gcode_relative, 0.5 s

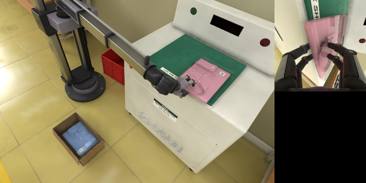R 1142 100 895, 12 80 -59, 8 58 81, 42, tips 18 -30 147, 18 28 146, -18 28 147, -18 -27 146. Camera 1370 -555 1611, -43 46 -78, 70 71 4

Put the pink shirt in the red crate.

G91 G1 X0.2 Y-0.3 Z4.5 A1.2 B-0.3 C0.0 S13.7
M100 (thumb) 0.0 10.1 -5.5
M100 (index) 0.0 -18.2 -10.8
M100 (middle) 0.0 -19.0 -12.8
M100 (ring) 0.0 16.8 -11.1
